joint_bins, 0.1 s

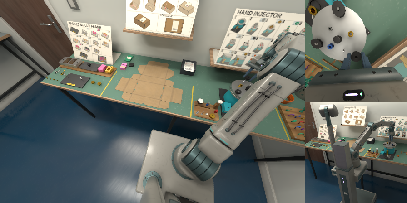R joints 30 44 2 61 -1 75 -166, 622 -309 157, 0 0 -100, 67 74 0, 30. Torso joints 464. Base. Camera -9 168 635, 51 14 -85, 26 -97 0

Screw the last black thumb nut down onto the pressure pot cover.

128 128 128 129 128 127 128 52 128 128 128 128
